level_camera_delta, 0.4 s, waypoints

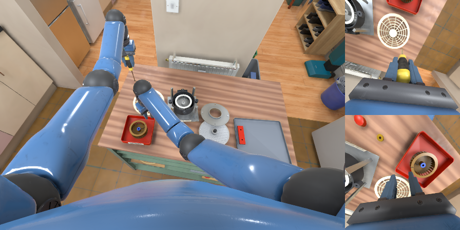R -128 740 418, -1 100 1, -78 0 -63, 33. L -227 583 637, 0 100 0, -100 0 0, 27. Base. Head -1 61. Camera 873, 0 87 49, 100 0 0

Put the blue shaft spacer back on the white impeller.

R430539458501484500500 L500500500500500500474 B500500500
